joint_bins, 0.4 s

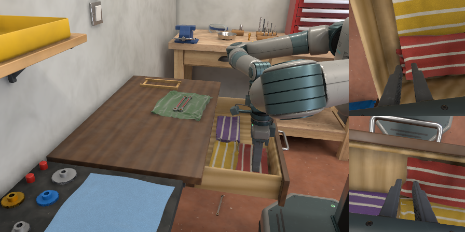R joints 74 17 -91 127 -104 93 -70, 385 2 754, -4 2 -100, 1 100 2, 24. L joints 100 47 -123 140 76 -69 93, 386 229 753, -3 1 -100, -1 -100 -1, 20. Torso joints 594. Base. Camera 492 1058 1333, 19 -88 -45, -98 -21 1

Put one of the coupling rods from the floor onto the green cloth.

144 132 143 134 151 135 128 59 142 129 135 127 149 122 119 49 128 128 128 128
